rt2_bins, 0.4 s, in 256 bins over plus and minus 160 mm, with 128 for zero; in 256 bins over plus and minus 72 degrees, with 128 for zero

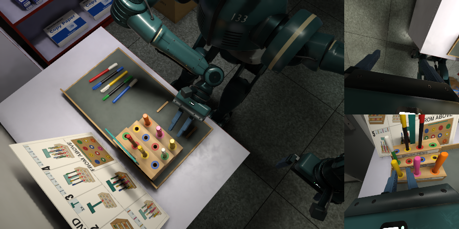R 451 123 120, 86 9 -50, 11 -99 0, 24. L 337 473 188, 0 0 -100, 0 -100 0, 110. Base. Camera 598 268 824, -24 -25 -94, -70 72 -2

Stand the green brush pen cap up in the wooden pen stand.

0 105 84 133 125 156 67 199 128 128 128 128 128 128 0 128 128 128
